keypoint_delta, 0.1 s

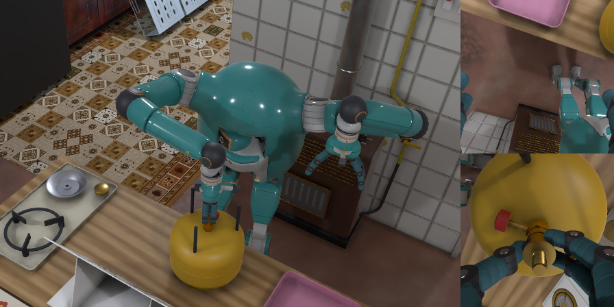R 25 1281 1163, 0 100 0, 0 0 -100, 14, tips 0 -16 144, 12 15 146, -12 16 146. L 369 1107 1168, 0 100 0, -97 0 25, 126, tips 0 75 145, 12 -74 147, -12 -74 147. Base. Camera 1524, 5 66 75, 100 -7 0

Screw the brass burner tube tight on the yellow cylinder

R501499499510500482490500515t500523488i500483493m500482492 L500500500
